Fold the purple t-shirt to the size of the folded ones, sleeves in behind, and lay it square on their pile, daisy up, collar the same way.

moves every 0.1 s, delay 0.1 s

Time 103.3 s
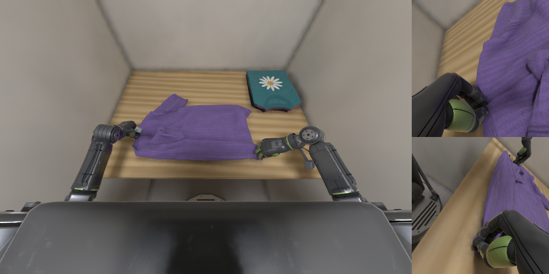C560 R568652310500600500400500508000t514555618i521556624m504559624r487555622l472556609e605606239 L409654340500600500517500402000t518454622i521441626m505448624r487450622l472448609e403612241 E500560

Rt501478507i500505501m500502501r500507499l500507500 Lt498513502i502498499m499491501r500492500l500490500
Rt501475507i500505501m500503501r500506499l500506500 Lt498516503i504497499m500490502r500491500l500493500
Rt501477506m500503501 Lt497517503i502496500m500492501r500494500l500494500
Rt500492501m500503500 Lt499507501i501498500m500497500
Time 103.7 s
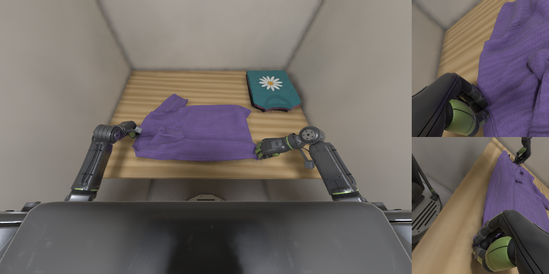C560 R568652311500600500400500508011t515534624i521561625m504561625r487562621l472564609e605606239 L409654340500600500517500402012t516466624i521439625m504439625r487440621l472439609e403612241 E500560

Rt500499500m500502500 Lt500501500
Rt500497500i500506500m500507500r500505500l500505500 Lt500504500i500494500m500495500r500493500l500493500
Rt500494500i500508500m500508500r500508500l500508500 Lt500506500i499492500m500493500r500492500l500492500
Rm500506500
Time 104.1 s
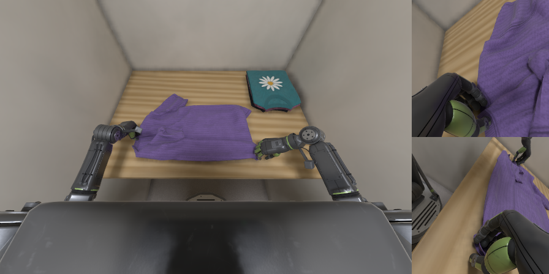C560 R568652311500600500400500508022t515528625i521565625m504566625r487565621l472567609e605606239 L409654340500600500517500402022t515472624i521435625m504434625r487434622l472432609e403612241 E500560

Rm500502500 Li500497500
hold
hold
Rt500495500i500505500m500505500r500505500l500505500 Lt500506500i500494500m500494500r500494500l500494500
Rt500494500i500507500m500506500r500506500l500506500 Lt500507500r500493500l500493500
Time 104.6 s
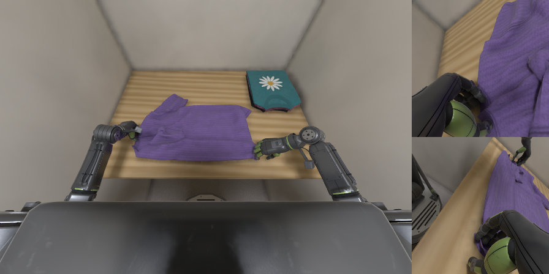C560 R568652311500600500400500508033t515523624i521571625m504571625r487572621l472574610e605606239 L409654340500600500517500402033t515477624i521429625m504429625r487428622l472427609e403612241 E500560

Lr500495500
Rt500497500
hold
hold
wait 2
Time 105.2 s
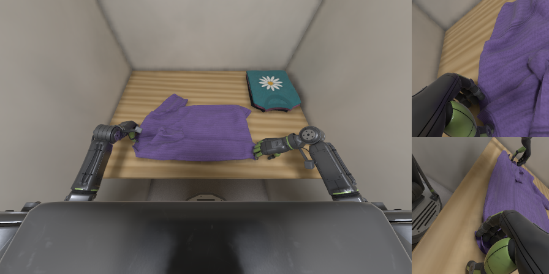C560 R568652311500600500400500508043t515518624i521576625m504576625r487577621l472578609e605606239 L409654340500600500517500402043t515482624i521424625m504424625r487424622l472421609e403612241 E500560

R500495499 L500494499
R500489499 L500489499
R500482500 L500483499
R500477500500501500500 L500477500
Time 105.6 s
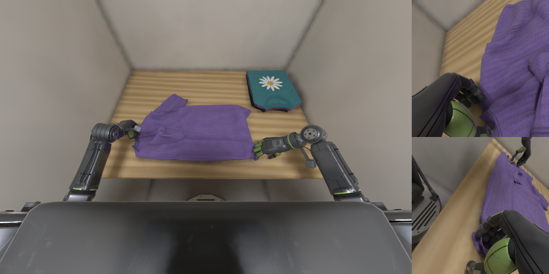C560 R568648311500600500400500508043t515518624i521576625m504576625r487577621l472578609e607605240 L409650340500600500517500402043t515483624i521424625m504424625r487424622l472421609e402612242 E500560

R500474501500505500500 L501472501500501500500
R500472504500508500500i500499500 L503470503500503500500
R499474509500511500500 L507472508500504500500
R498477515500512500500 L511475514500504500500
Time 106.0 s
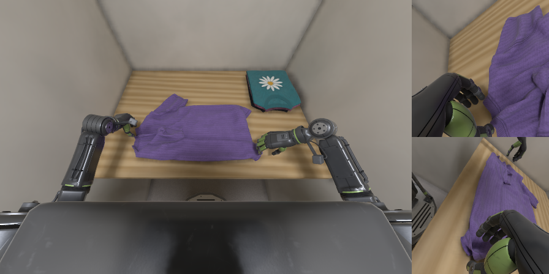C560 R568637313500600500402500519043t515517624i521576625m504576625r487577621l472578609e609603241 L410638342500600500514500401043t515483624i521424625m504424625r487424622l472421609e399609246 E500560

R498481519500512500500e495503514 L515479518500504500500
R498484522500511500500t500501500 L516483520500503500500t500499500l500501500
R498487523500510500500 L517485521500503500500
R498489524500509500500 L518487522500503500500
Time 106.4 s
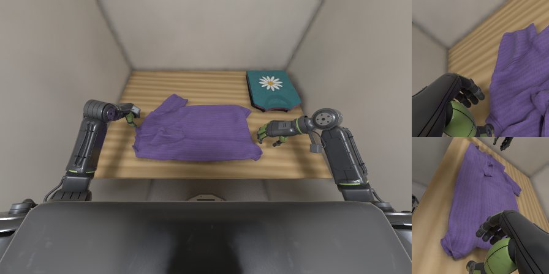C560 R567630322500600500406500535043t515518624i521576625m504576625r487577621l472578609e607604248 L417631351500600500509500400043t515482624i521424625m504424625r487424622l472422609e401608258 E500560

R498491525501508500500 L519489523500503500500
R498492525501507500500 L519491523
R498493525500507500500 L519492523501502499500
R498494525500507500500m500499500r500499500 L519494523501503499500t500499500r500501500
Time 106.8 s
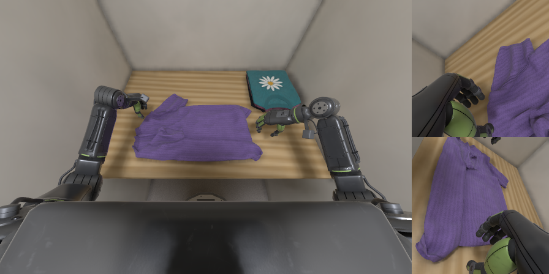C560 R566627334500600500411500546042t515518625i521576625m504576625r487577621l472578609e604603257 L425627362500600500505500400042t515482624i521424625m504424625r487424622l472422609e407606269 E500560

R498495525501507500500 L519495524t500500501i500501500m500501500
R498496525501506500500 L519496523500502500500
R498497523500505500500 L517496521
R498498519500504500500 L514497518501501500500t500500499
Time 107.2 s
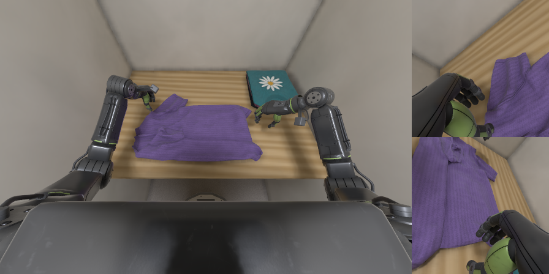C560 R565625345500600499416500554042t515518625i521576625m504575625r487576621l472578609e601603266 L433625372500600499502499400041t515482625i521425625m504425625r487424622l472422609e413603280 E500560

R498499514501504500500 L511498513501501500500t500500499
R498499509 L508499508
R499498504 L503499503
hold
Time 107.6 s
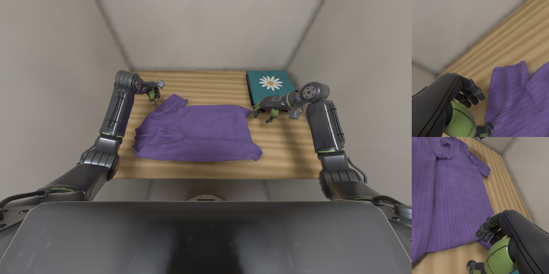C560 R564625349500600500418500557042t515518625i521576625m504575625r487576621l472578609e599602269 L437625376500600500501500400041t515482624i521425625m504425625r487424622l472422609e416602283 E500560

hold
L500499499
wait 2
R500499498
hold
R500499498500501500500
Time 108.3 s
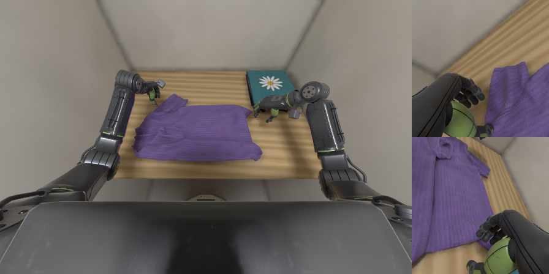C560 R564625349500600500418500557042t515518625i521576625m504575625r487576621l472578609e599602269 L437625376500600500501500400041t515482624i521425625m504425625r487424622l472422609e416602283 E500560

hold
hold
R500498500 B504500500
B514500500
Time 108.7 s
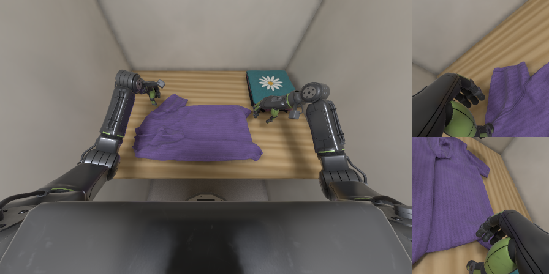C560 R565625349500600500418500557042t515518625i521576625m504575625r487576621l472578609e599602270 L437625376500600500501500400041t515482624i521425625m504425625r487424622l472422609e416602284 E500560

B526500499
B534500499
B533500499
B525500499
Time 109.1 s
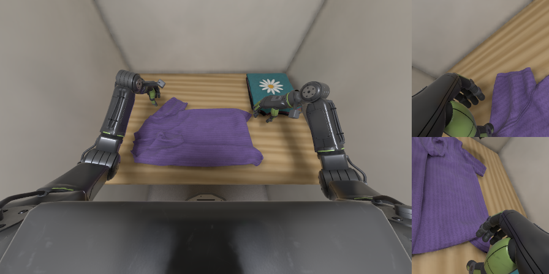C560 R565625350500600500418500557042t515518625i521576625m504575625r487576621l472578609e599602272 L437625377500600500501500400041t515482624i521425625m504425625r487424622l472422609e417602286 E500560

hold
hold
hold
L499497497
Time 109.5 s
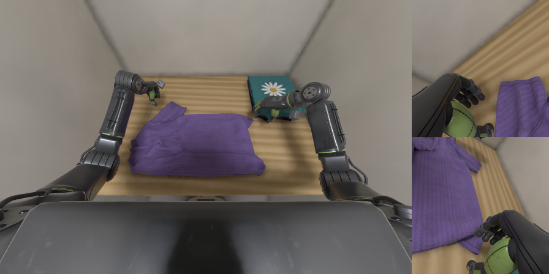C560 R565625348500600500418500557042t515518625i521576625m504575625r487576621l472578609e600602267 L437625375500600500501500400041t515482624i521425625m504425625r487424622l472422609e416602281 E500560

hold
hold
hold
hold
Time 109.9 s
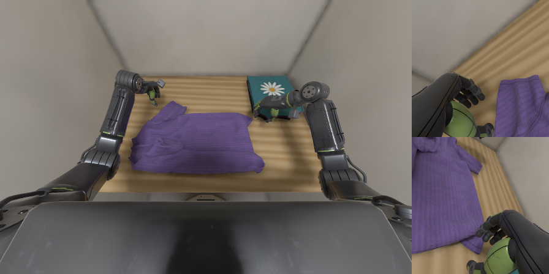C560 R565625350500600500418500557042t515518625i521576625m504575625r487576621l472578609e599602269 L437626377500600500501500400041t515482624i521425625m504425625r487424622l472422609e417602283 E500560

hold
hold
R499501502500502500500i500499500l500499500 L501501501
R498504506500504500500t500502500r500499500 L502505505
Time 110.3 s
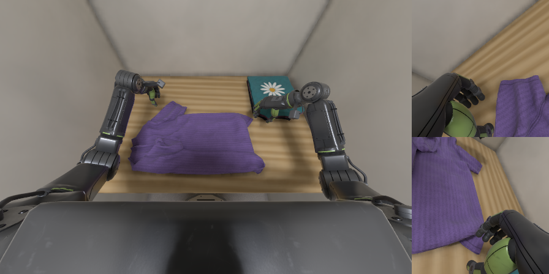C560 R565625349500600500418500557042t515518625i521576625m504575625r487576621l472578609e599602269 L437625376500600500501500400041t515482624i521425625m504425625r487424622l472422609e416602283 E500560

R497507508500507500500t500501500i500499500 L504508508
R496510510500509500500t500501500r500499500l501499500 L505510510
R496512512500511500500t500505499i500497500m500499500 L507512511
R496513514501512500500t500501500i500499500m500500501r500499500l500498500 L508514513
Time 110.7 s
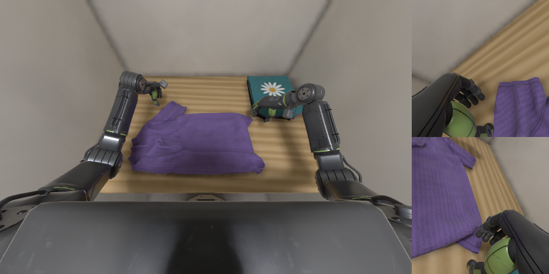C560 R563629354500600500425500567040t515519624i521574625m504575625r487575621l472577609e596604270 L439629380500600500501500400041t515482624i521425625m504425625r487424622l472422609e420601286 E500560

R495514515501513500500t500506499i500497499m500498500 L507515514
R495514515500513499500t500499500i500499500m500499500r500498500 L507515514
R495514515500513499500t500504500i500497500 L508515514
R495514515501513500500t500499501i500501501l500499500 L507515513
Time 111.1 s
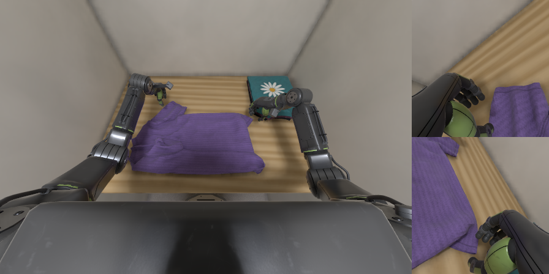C560 R561636361500600500440500580034t515523624i521572625m504573625r487573621l472575609e590606272 L443637387500600500500500400041t515482624i521425625m504425625r487424622l472422609e425600290 E500560

R496512513501512500500t500499500i500501500m500498500 L506512512
R496510511500510500500t500498500i500501500 L506511510
R497507508500507500500 L504508507
R498504505501505500500 L503505504
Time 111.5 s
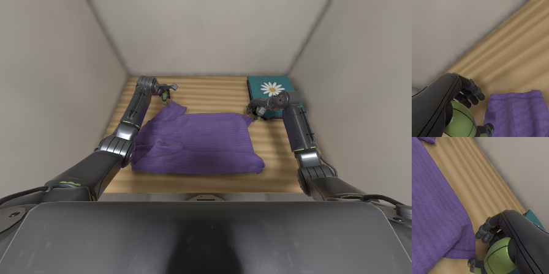C560 R560641367500600499454500589034t515522624i521572625m504572625r487573621l472575609e585608274 L446643392500600500500500400041t515482624i521425625m504425625r487424622l472422609e429597294 E500560

R499501502501503499500 L501501502
hold
hold
R500499499
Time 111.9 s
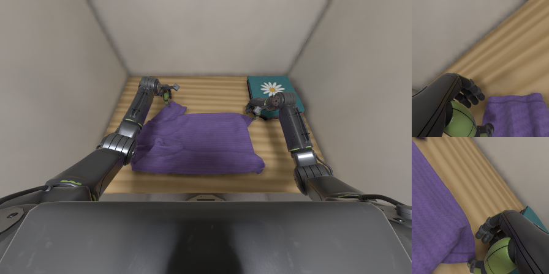C560 R559642368500600500457500590034t515522624i521572625m504572625r487573621l472575609e584608274 L446644393500600500500500400041t515482624i521425625m504425625r487424622l472422609e430597294 E500560

hold
hold
hold
L499499498
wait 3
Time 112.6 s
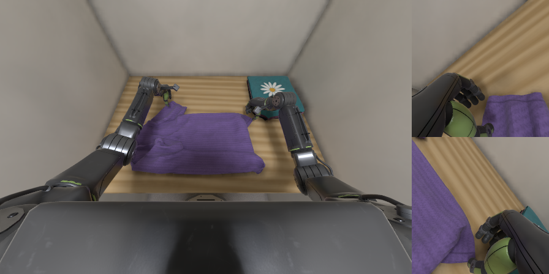C560 R559642368500600500457500590034t515522624i521572625m504572625r487573621l472575609e584608274 L446644393500600500500500400041t515482624i521425625m504425625r487424622l472422609e430597294 E500560

R499500500 L500499499
R499502500 L500501499
R498504501 L500503500
R497507502 L501504500
R497508503 L501505500
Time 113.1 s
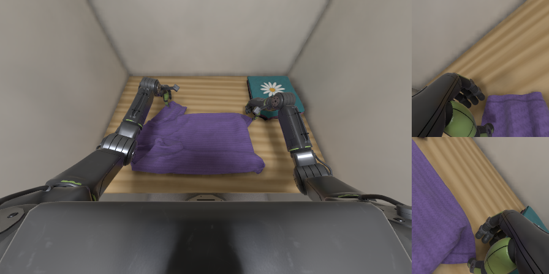C560 R559644369500600500457500590034t515522624i521572625m504572625r487573621l472575609e583608274 L446645394500600500500500400041t515482624i521425625m504425625r487424622l472422609e431597294 E500560

R498509502 L500508499
R498510501 L500509499
R498510500 L501509499
R499511500 L500509499
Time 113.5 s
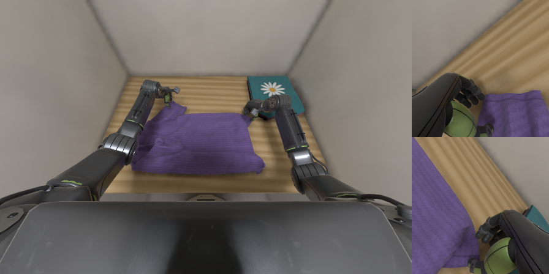C560 R558649370500600500457500590034t515522624i521572625m504572625r487573621l472575609e582609275 L446649394500600500500500400041t515482624i521425625m504425625r487424622l472422609e432597295 E500560

R500510500 L500510499
R500509499 L500509499
R499507499 L500507499
R499506498 L499505498
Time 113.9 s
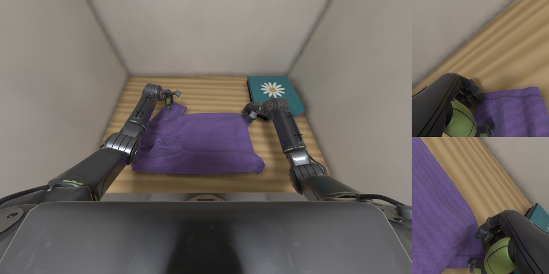C560 R558653370500600500457500590034t515522624i521572625m504572625r487573621l472575609e581609275 L447653394500600500500500400041t515482624i521425625m504425625r487424622l472422609e433597295 E500560

R500504498 L499504498
hold
hold
hold
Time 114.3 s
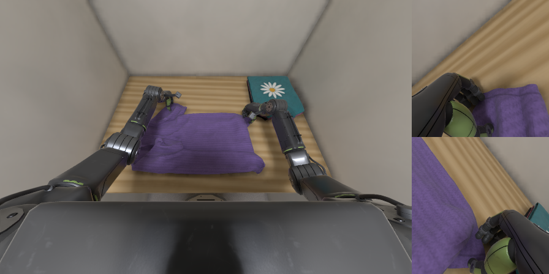C560 R558654371500600501457499590034t515522624i521571625m504571625r487573621l472575609e581609275 L447655394500600500500500400041t515482624i521425625m504425625r487424622l472422609e433597295 E500560

Rt501506499i500497499m500498499r500494500l500494500 L500501498t500494500i500503500m500501500r500506500l500506500
R500504498t502521495i500490498m500494498 L500501497t502479496i500510498m500505499
Rt504535487i500482495m500490497 L500501496t504464488i499519495m500510497
Rt505539482i499479493m500489497r500497500l501497500 L499500496t505460482i499523493m500513496r500504500l501504500
Rt503526486i499483494m501490497r500496500l500496500 L499499496t503473487i499517495m500512498r500505500l501506500
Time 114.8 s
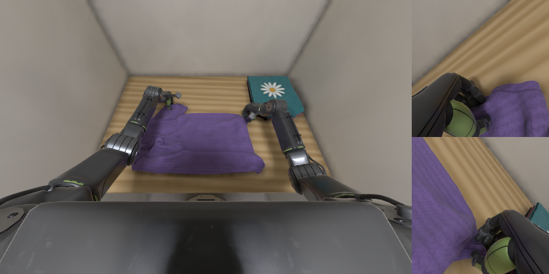C560 R558655371500600501457500590001t517545618i521560622m504564623r487567621l472569609e581609275 L447656393500600500500500400004t517455618i520439622m504433623r487430622l472428609e433598294 E500560

Rt503521489i499484495m501492498r500495500l500495500 L500498496t502485493r500506500l500506500
Rt503522488i500482494m500491498r500495500l500495500 L500499496t501488495i500515496m500506500r500506500l500506500
Rt504523487i500480493m500491497r500495500l500496500 L500500497t501491497i500514497r500506500l500506500
R501503499499500500500t504524486i500479492m500490497r500496500l500496500 L500499497t500494498i500512497r500505500l500505500
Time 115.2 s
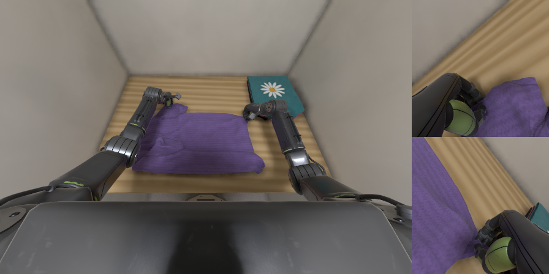C560 R558654371500600501457499590000t517547618i520561624m504560623r487561621l472563610e581609275 L447655392500600500500500400000t517451617i520438624m504440623r487437622l472436609e432599293 E500560

R500503498t504525485i499478491m501490496r500496500l500496500 L500500496t500494498m501504499r500504500l500504500
Rt503526484m501489496 L500500496t500495499i500512497m501504500r500503500l500503500
Rt504527484i499478491r500498500l500498500 L500500496t500492497i500513496m500504499
Rt505527484i502477491 L500500496t502479489i499521492m500509497r500502500l500502500
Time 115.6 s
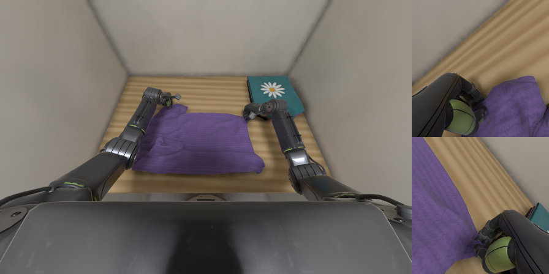C560 R558654371499600501457499590000t515546619i517560624m505558624r487557621l472559610e581609275 L447655391500600500500500400000t517453619i521439625m504441624r487443622l472441609e431600292 E500560

R501503498m500489496r500498500l500498500 L501501496t503474484i499524489m500510495r500502500l500502500
Rt503527484i498476490 L501501496m501510496r500502500
Rt503527483m500489495r500498500l500498500 Lt504474484m501510496r500502500l500502500
Rt504528483i498475489r500498500l500498500 Li501525489
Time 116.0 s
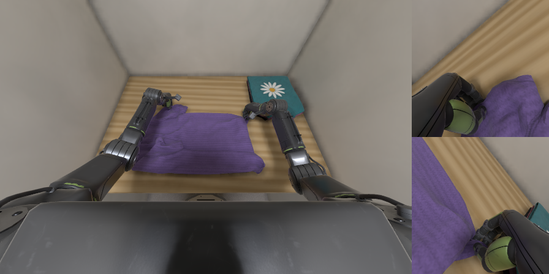C560 R558654371499600501457499590000t516548619i519561625m504557624r487555621l472557610e581609275 L447655390500600501500501400000t516451619i518439625m504443624r487445622l472443609e431601291 E500560

Ri502474489m501489495 L499501498t505474483i501526489
Lt504473483m501510495r500501500l500501500
Rt504528482i500473488r500499500l501499500 L501501499m501509496r500502500l500501500
Rm500488494 Li496527489l500501500
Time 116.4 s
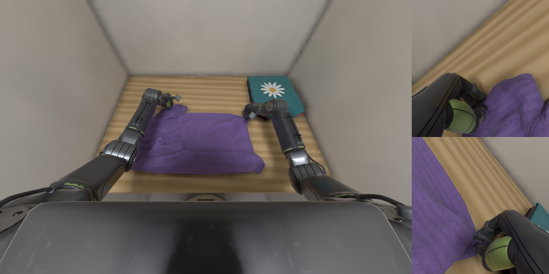C560 R558654371500600501457499590000t518548620i522560626m505556625r487553621l472555610e581609275 L446655390500600501500501400000t519451619i524439625m504446623r487446622l472445609e431601291 E500560

Rr500499500 Lt502472483l500501500
Ri499473488 Lt502472482i496527488m500509495r500501500l500501500
Lt503471481i497528487r500501500l500502500
Rt504529482l500499500 Lm500510495
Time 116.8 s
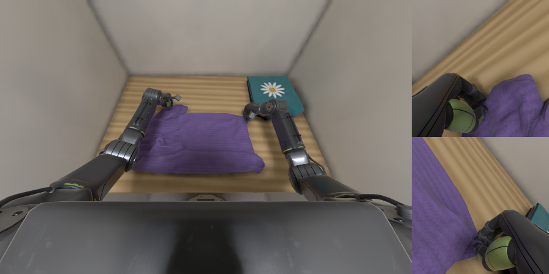C560 R558654371499600501457499590000t517548620i521560626m505556625r487552621l473554610e581609276 L447655390500600501500501400000t519451620i523439626m504446624r487448622l472446609e431601291 E500560

Lr500501500
Rr500499500
hold
Ri498472487 Li496529487
R501504498m500488494 L500501499t502470481
